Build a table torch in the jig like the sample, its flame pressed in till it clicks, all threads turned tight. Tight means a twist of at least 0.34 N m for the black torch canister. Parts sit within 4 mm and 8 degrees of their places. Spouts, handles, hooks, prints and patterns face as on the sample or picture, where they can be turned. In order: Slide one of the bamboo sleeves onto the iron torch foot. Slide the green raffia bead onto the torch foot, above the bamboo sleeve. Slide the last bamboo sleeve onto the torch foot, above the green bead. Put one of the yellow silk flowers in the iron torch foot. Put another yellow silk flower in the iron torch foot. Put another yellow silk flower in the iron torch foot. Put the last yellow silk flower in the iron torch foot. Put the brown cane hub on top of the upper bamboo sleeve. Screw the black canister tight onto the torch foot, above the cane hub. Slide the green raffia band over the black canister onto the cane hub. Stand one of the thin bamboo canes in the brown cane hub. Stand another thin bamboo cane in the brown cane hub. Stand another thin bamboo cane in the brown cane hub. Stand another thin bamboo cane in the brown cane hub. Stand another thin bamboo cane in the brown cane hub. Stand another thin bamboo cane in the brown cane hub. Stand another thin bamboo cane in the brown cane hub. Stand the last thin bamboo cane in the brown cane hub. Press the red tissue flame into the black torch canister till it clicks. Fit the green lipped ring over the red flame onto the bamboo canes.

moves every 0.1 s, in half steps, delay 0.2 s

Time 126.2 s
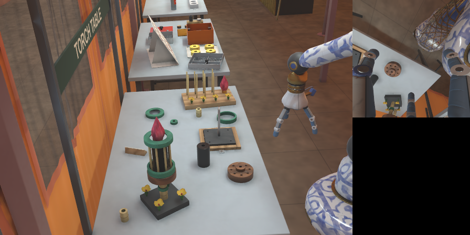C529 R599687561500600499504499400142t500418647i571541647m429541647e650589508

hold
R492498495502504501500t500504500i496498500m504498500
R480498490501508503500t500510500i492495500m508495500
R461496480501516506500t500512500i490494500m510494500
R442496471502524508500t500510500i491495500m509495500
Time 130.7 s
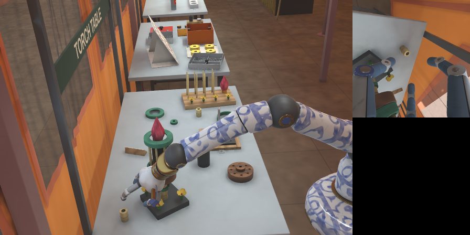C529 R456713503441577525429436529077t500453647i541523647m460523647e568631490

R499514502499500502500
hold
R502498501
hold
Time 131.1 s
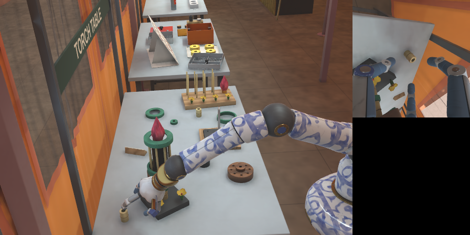C529 R456722503441577525429436530077t500453647i541523647m460523647e565636489

R499500502t500503500i497499500m502499500
R496506502t500509500i493496500m507496500
R492516505t500512500i490494500m510494500
R486528510t500512500i490494500m511494500
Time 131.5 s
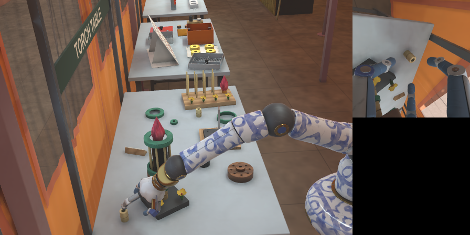C529 R456722503441577525429436530075t500455647i539523647m460523647e566636489

R479540515t500506500i495497500m505497500
R473544516t500503500i495497500m505497500
R474546515502500501500t500505499i495497499m505497499
R475540513t500501500i498499500m502499500
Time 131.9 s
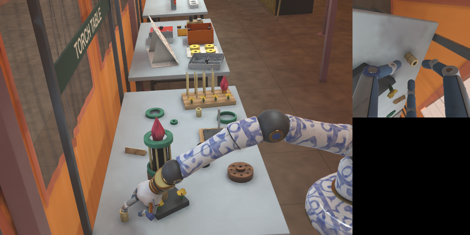C529 R452729506441577525429436530051t500467647i530517647m470517647e563641490

R476534511
R480524509
R486516508t500499500
R493508503
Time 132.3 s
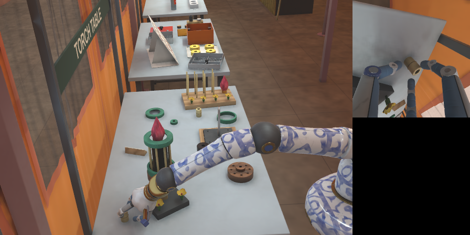C529 R447737508441577525429436530046t500469647i527516647m473516647e559653493

hold
hold
hold
Ri497498501m503498501
hold
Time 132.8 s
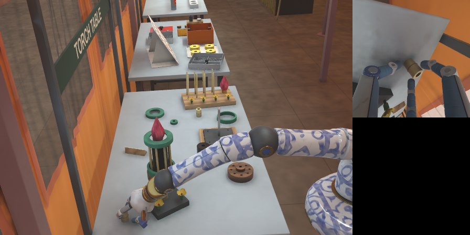C529 R446739509441576525430435530047t500468647i527516647m473516647e558657494

hold
Ri496498500m504498500
Ri496498500m504498500
Ri496498500m504497500
Ri496498500m505497500
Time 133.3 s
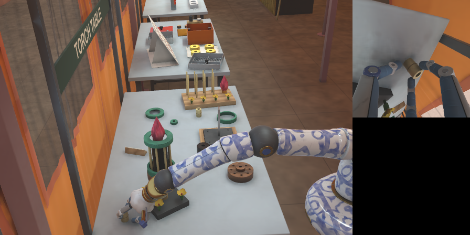C529 R446738509441576525430435530042t500468647i524514648m476514648e558657494

Ri495497499m505497499
Ri495497499m506497498
Ri495497499m506497498
Ri495498499
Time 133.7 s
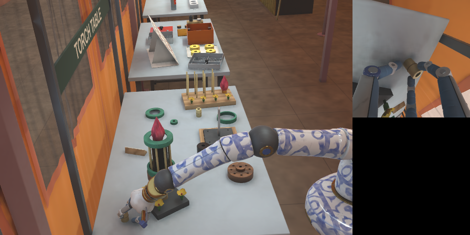C529 R446738509440576525430435530036t500468647i521512648m480511648e558657494

Ri495499499
Rm505499499
hold
R500500500
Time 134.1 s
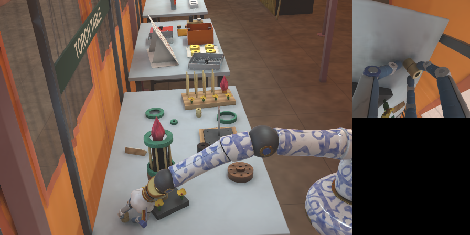C529 R446738509440576525430435530034t500469647i520511648m481510648e558656494

R500494500
R500486500
R500474500
R500462500
R500452500
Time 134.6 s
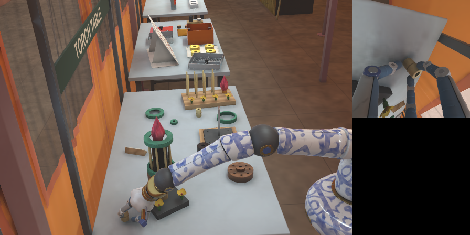C529 R446737509441576525430435530034t500468647i520511648m481510648e558656494

R500448500
R502460501
R502474501
R500488500
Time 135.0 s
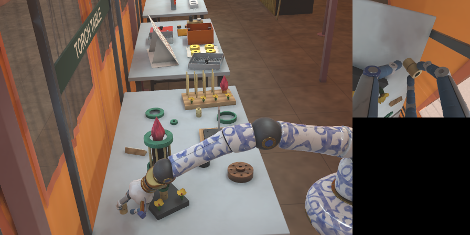C529 R446727509440576525430435530034t500468647i520511648m481510648e559650494

hold
hold
hold
R508496495
R517492487500502500500
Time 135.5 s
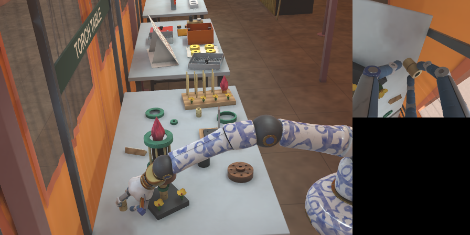C529 R446725509441576525430435530034t500468647i520511648m481510648e560648495

R532484475500504500500
R547478463499506497500
R561470451499508497500
R574466442499508497500
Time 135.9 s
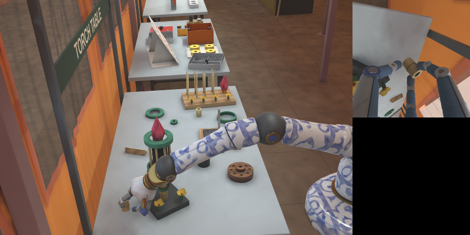C529 R449723506441576526430435531034t500468647i520511648m481510648e562643492

R580464436500510500500
R581464438500510500500
R585464440499510497500
R586464445499510497500
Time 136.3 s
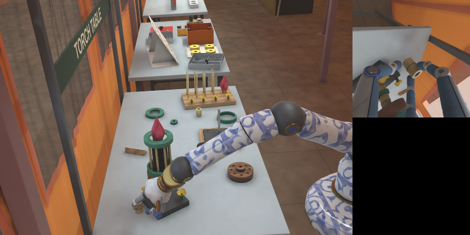C529 R464716495443577529432436535034t500468647i520511648m481509648e572629480

R589462447499512497500
R589462447501512498500
R591462453501512498500
R590464457501510498500e572456483
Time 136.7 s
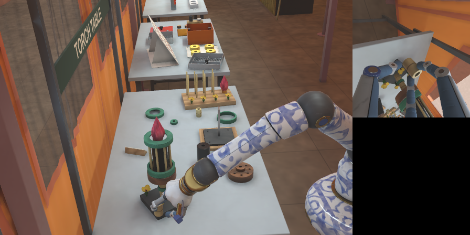C529 R482709484445577532434436540034t500468647i520511648m481509648e586617469

R594462462501510498500
R595462465501512498500
R597462466501512498500
R596462470501512498500
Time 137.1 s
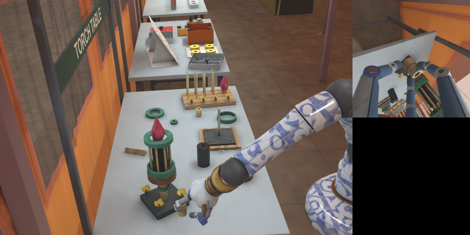C529 R501701475447577536437436544034t500468647i520511648m481509648e602608465

R597464476500510500500
R601464478500510500500
R600462480503512499500
R596464482503512499500
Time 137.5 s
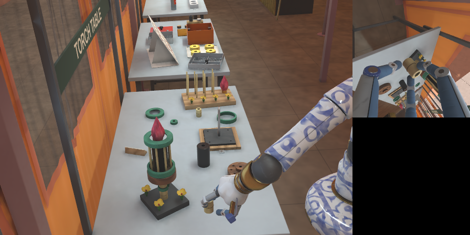C529 R521693469450577540440436549034t500468647i520511648m481509648e617600468

R583468484503510499500
R570474487500508500500
R547482492
R529488495501504498500
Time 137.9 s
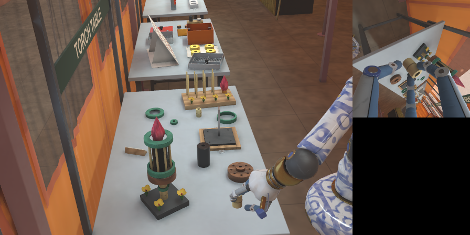C529 R541686465453577543444436552034t500468647i520511648m481509648e628593476

hold
R504498498
hold
R500498500
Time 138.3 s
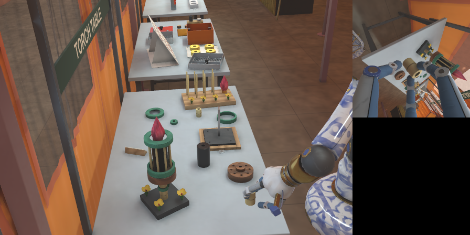C529 R549683464454577545445436554034t500468647i520511648m481509648e631592481

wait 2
B500499500
B500495500
B500490500
B500484500
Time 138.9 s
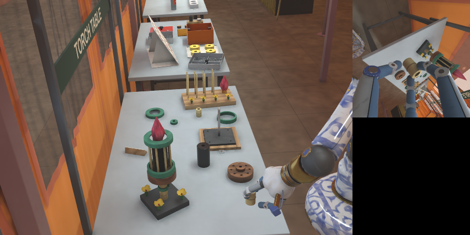C529 R549683464454577545445436554034t500468647i520511648m481509648e631592481

B500478500
B501473500
B501468500
B500463499
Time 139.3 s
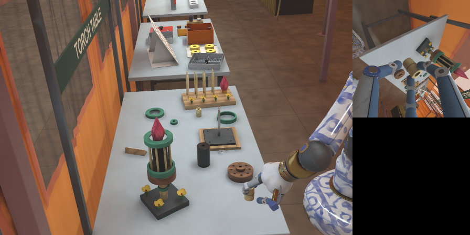C529 R548683470454577545445436554034t500468647i520511648m481509648e631592487

B500458499
B501454500
B501451500
B501447500
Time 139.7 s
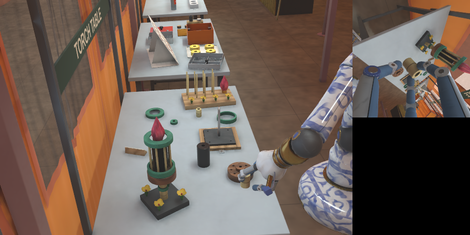C529 R548683485454577545445436554034t500468647i520511648m481509648e630592502

B500444499
B500441500
B501438499
B501437500
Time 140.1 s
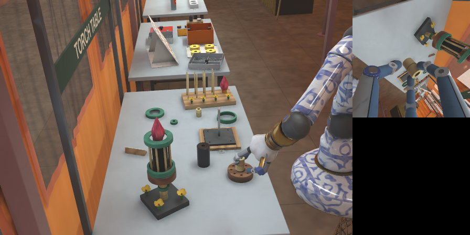C529 R547683507454577545445436554034t500468647i520511648m481509648e629592524

B501434499
B501434500
B501433500
B501433500
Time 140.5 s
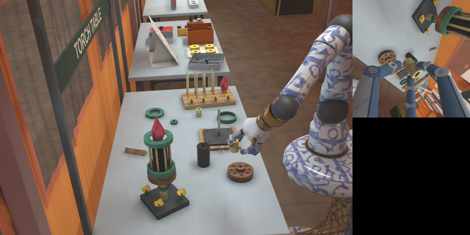C529 R546683534455577545445436554034t500468647i520511648m481509648e628592550

B501433499
B501434499
B500435499
B500437500
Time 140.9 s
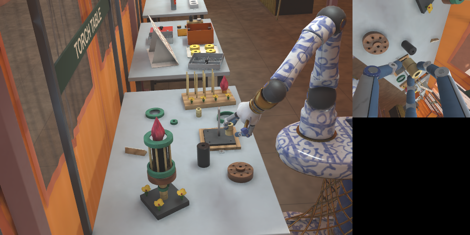C529 R544683563455577545445436554034t500468647i520511648m481509648e627592579

B501439500
B501442500
B501445499
B501449499
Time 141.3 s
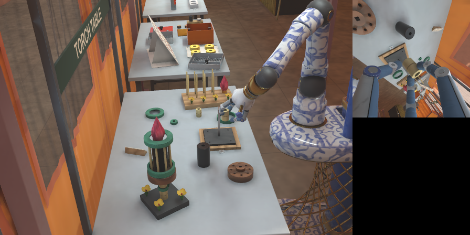C529 R544683589455577545445436554034t500468647i520511648m481509648e626592605

B501453500
B500456500
B500460500
B500465499
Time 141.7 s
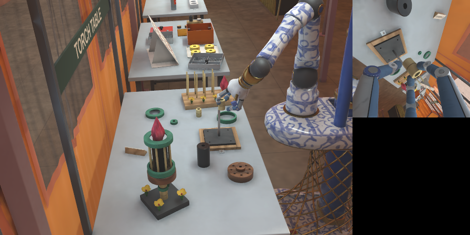C529 R542683611455577545445436554034t500468647i520511648m481509648e625592627

B501471500
B501476500
B500482500
B500487500
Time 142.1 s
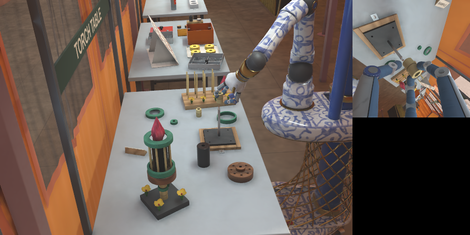C529 R542683627455577545446436554034t500468647i520511648m481509648e624592642

B500492500
hold
hold
hold
